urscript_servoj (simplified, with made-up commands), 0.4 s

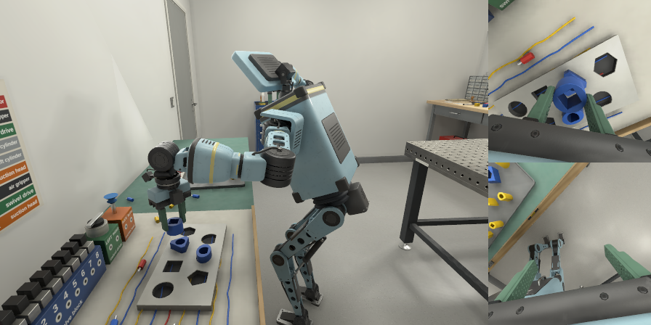R joints 160 66 -85 123 -49 114 -113, 307 -303 330, 0 0 -100, 0 -100 0, 110. L joints 124 120 -86 93 -92 99 -41, 185 720 109, 1 0 -100, -25 -97 0, 49. Torso joints 401. Base. Camera -347 1202 528, 48 -81 -33, -87 -49 -4
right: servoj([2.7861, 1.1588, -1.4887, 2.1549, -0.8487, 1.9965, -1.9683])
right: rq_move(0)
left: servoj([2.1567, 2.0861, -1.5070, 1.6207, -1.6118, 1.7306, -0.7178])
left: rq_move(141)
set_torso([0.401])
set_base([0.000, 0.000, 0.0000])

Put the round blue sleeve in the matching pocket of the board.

right: servoj([2.7925, 1.1556, -1.4848, 2.1493, -0.8443, 2.0013, -1.9670])
left: servoj([2.1108, 1.9897, -1.4779, 1.1101, -1.6683, 1.6842, -1.1828])
left: rq_move(162)
set_torso([0.399])
set_base([0.000, 0.000, 0.0002])
